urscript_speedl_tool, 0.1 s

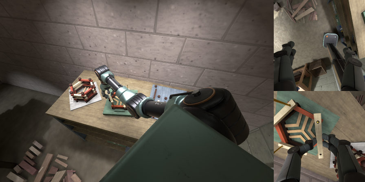R -209 659 504, 0 100 0, -90 0 -43, 9, tips 0 -13 145, 12 13 147, -12 13 146. L -479 242 -95, 0 100 0, 71 0 71, 126, tips 0 75 145, 12 -74 147, -12 -74 147. Base. Head -45 50. Camera 1683, 0 77 64, 100 0 0

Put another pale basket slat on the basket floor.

speedl(in_tool([-0.001, -0.001, 0.107, 0.00, 0.00, 0.00]), a=5) # right
rq_move(255) # right
set_thumb([0.000, 0.000, 0.000]) # right
set_index([0.000, 0.000, 0.000]) # right
set_middle([0.000, 0.000, 0.000]) # right
speedl(in_tool([0.000, 0.000, 0.000, 0.00, 0.00, 0.00]), a=5) # left
rq_move(0) # left
set_thumb([0.000, 0.000, 0.000]) # left
set_index([0.000, 0.000, 0.000]) # left
set_middle([0.000, 0.000, 0.000]) # left
set_base([0.000, 0.000, 0.00])
set_head([0.00, 0.00])
